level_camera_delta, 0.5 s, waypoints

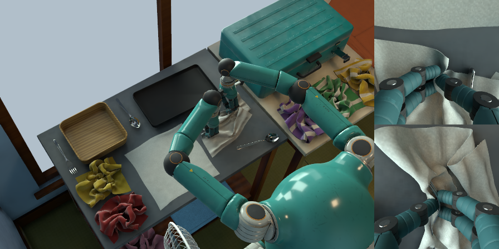R 216 1661 1106, 12 98 -17, 58 -21 -79, 0, tips 0 -6 143, 12 8 145, -12 7 146. L 127 1668 989, 1 100 -2, -52 2 85, 0, tips 0 7 145, 12 -4 146, -12 -4 147. Base. Camera 2466, 2 85 52, 100 -2 0

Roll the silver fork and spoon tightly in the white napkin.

R500500500500500500501t500517490i500485493m500484492 L500500500500500500526t500515500i500483500m500484500 B500500500
